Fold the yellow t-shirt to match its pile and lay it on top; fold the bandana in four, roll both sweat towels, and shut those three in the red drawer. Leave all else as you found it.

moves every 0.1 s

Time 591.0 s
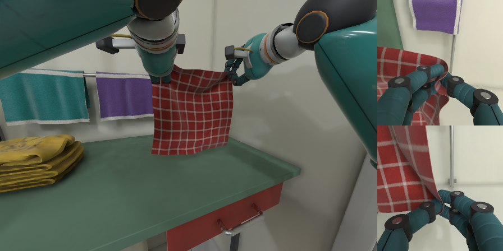C515 R534487356478514597497401514000t500497645i512503647m488502648e585537275 L485487334483514598498401514000t500506646i512497647m488498646e425502265 E486514

R496512510498500500500 L496513510498500500500
R494514514498500500500 L494514514498500499500
R494511515498500500500 L494511515498500499500
R493508516498500499500 L494509516498500500500
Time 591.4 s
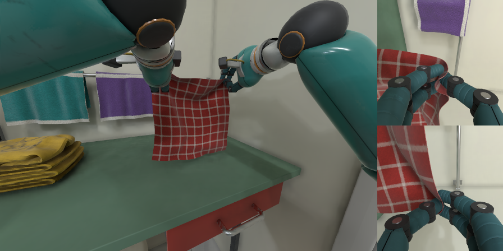C515 R532492362478517596497402517000t500497645i512504647m488502648e584537275 L483492339483517597497401517000t500506646i512497647m488498646e424504264 E486514

R493506517498500499500 L494507517498501500500
R494506518498500500500 L493506518498501500500
R494505518498500500500 L493506518498500500500
R493504518 L493505518498500500500
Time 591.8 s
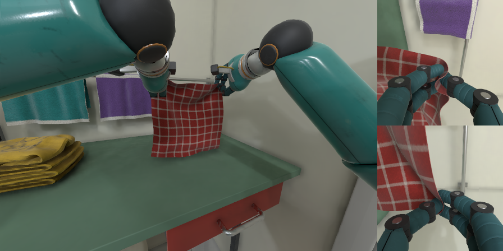C515 R529495370479521595496402520000t500497645i512504647m488502648e581535278 L480495347483520597497402520000t500507646i512497647m488498646e423503264 E486514

R493504518499500499500 L494504517498500500500
R493505518 L493504518
R493504518499500500500 L494504518499500499500
R493504518498500500500 L493505518498500499500
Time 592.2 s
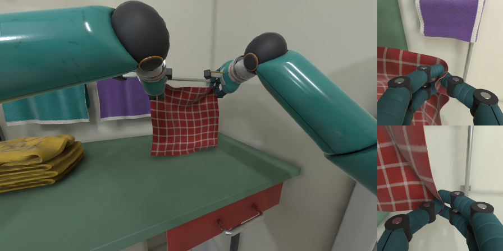C515 R526497378479522595495403522000t500497645i512504647m488502648e577533281 L477497355483522596496403522000t500507646i512497647m488498646e423502264 E486514

R493504518498500500500 L494505518
R494505518498500500500 L494505517498501500500
R494506517498500499500 L494506517497501500500
R494506517497500499500 L494507517497500499500
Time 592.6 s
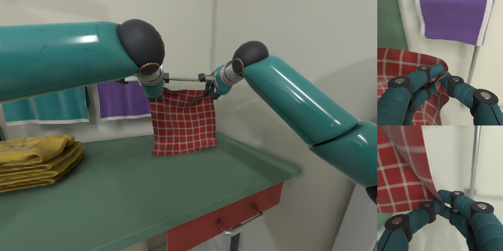C515 R523499385479526594494403525000t500497645i512504647m488502648e573529285 L474499363484526595496403525000t500507646i512497647m488498646e424500265 E486514

R495508517496500499500 L495509517496500499500
R495509516495500499500 L495510516495500499500
R495510514494500499500e497488509 L496510513494500499500
R497506508e499492506 L498507507
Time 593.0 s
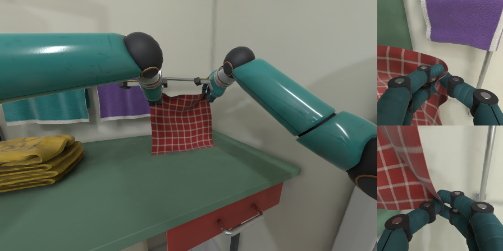C515 R520504392480533592493406532000t500497645i512504647m488502648e571524289 L472504370484533593494406532000t500507646i512497647m488498646e426499267 E486514

L499502502
hold
hold
hold
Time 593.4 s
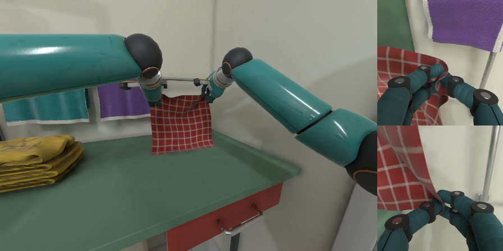C515 R520504393480534592493406533000t500497645i512504647m488502648e571524289 L471504370484534593494406533000t500507646i512497647m488498646e426499267 E486514

L500500500499500500500
L500500500
R500500500
hold
hold
